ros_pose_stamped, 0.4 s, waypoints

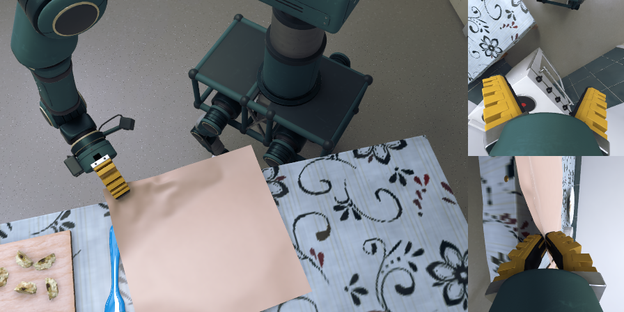R -39 -611 51, 86 -33 -39, 37 -14 92, 0. L 532 -66 405, 0 0 -100, 0 100 0, 87. Camera 318 -744 839, -24 36 -90, 84 54 -1
right_pose: {position: {x: -0.0391, y: -0.6112, z: 0.0511}, orientation: {x: 0.686, y: 0.474, z: 0.313, w: 0.454}}
right_gripper: {position: 0.0000}
left_pose: {position: {x: 0.5323, y: -0.0657, z: 0.4049}, orientation: {x: 0.000, y: 1.000, z: 0.000, w: 0.000}}
left_gripper: {position: 0.0870}

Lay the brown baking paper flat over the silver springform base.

right_pose: {position: {x: -0.0361, y: -0.6046, z: 0.0511}, orientation: {x: 0.686, y: 0.474, z: 0.314, w: 0.454}}
left_gripper: {position: 0.0872}
